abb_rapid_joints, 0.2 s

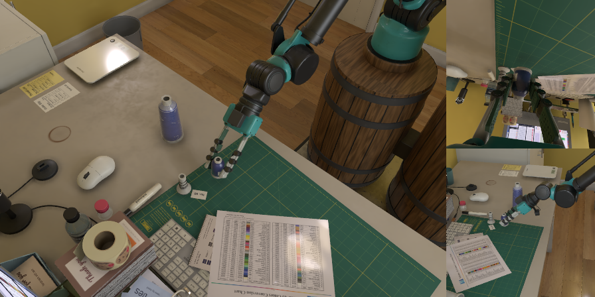R joints -82 40 138 14 44 -19, 289 794 64, -6 74 -67, -100 -8 0, 35. Camera -102 1187 834, 43 -45 -78, -73 -69 0
MoveAbsJ [-81.7,40.1,138.1,14.0,43.6,-19.0], vmax, fine, tool0;
g_MoveTo 34.9;

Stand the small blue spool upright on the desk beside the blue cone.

MoveAbsJ [-81.6,39.7,137.9,14.1,43.5,-19.1], vmax, fine, tool0;
g_MoveTo 31.4;
